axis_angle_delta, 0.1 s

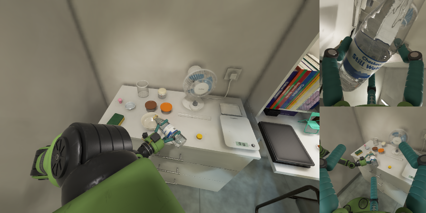R 395 -42 452, 8 99 -7, 93 -5 37, 102. L 381 372 90, 99 14 0, -11 79 60, 85. Camera 97 67 662, 40 58 -71, 82 -57 0

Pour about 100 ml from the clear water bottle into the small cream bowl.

right position: 0.0 0.0 0.0
left position: 0.0 0.0 0.5; rotation: -0.98 -0.18 0.00 2.1; gripper: 8.0
